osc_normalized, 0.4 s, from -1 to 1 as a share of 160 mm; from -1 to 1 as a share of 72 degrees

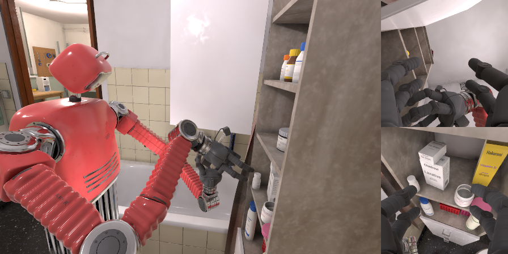R 615 2 177, 80 30 -52, 35 -94 0, 76, tips 19 -47 147, 18 46 147, -18 47 147, -18 -46 147. L 516 106 178, 0 0 100, -98 -19 0, 67, tips 18 41 147, 18 -41 147, -18 -41 147, -18 41 147. Camera 521 -605 487, -13 95 -29, 99 15 4

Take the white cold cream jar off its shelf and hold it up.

[0.207, -0.234, -0.418, -0.006, 0.014, -0.051, -0.22, 0.000, 0.000, 0.000, 0.000, 0.000, 0.000, 0.000, 0.000, 0.000, 0.000, 0.000, 0.000, 0.000, 0.000, 0.000, 0.000, 0.000, 0.000, -0.06, 0.000, 0.000, 0.000, 0.000, 0.000, 0.000, 0.000, 0.000, 0.000, 0.000, 0.000, 0.000]
